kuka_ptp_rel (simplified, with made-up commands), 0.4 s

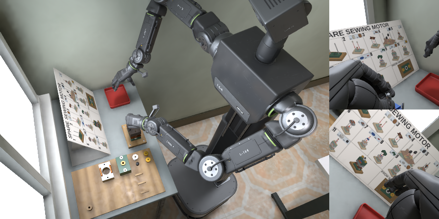R joints -9 96 -47 113 -5 -25 107, 348 -459 193, 0 0 -100, 98 -18 0, 81, tips 13 -11 103, 18 90 104, 3 90 105, -10 90 102, -23 88 86. L joints 45 -4 -90 72 22 -27 77, 393 -275 195, -24 -57 -78, -86 50 -10, 1, tips 12 -31 105, 21 -45 106, 5 -44 106, -8 -34 49, -18 -34 44. Torso joints 941. Base. Camera 661 303 1220, -34 -44 -83, -85 52 8

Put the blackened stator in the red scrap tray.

R: PTP_REL {A1 0.01, A2 0.06, A3 -0.03, A4 0.05, A5 -0.05, A6 -0.01, A7 0.08}
L: PTP_REL {A1 5.56, A2 1.67, A3 1.49, A4 9.60, A5 3.32, A6 -8.20, A7 2.30}
L: GRIP(0.0)
L: SET_ring({ring_x 0.1, ring_y -1.0, ring_z -0.6})
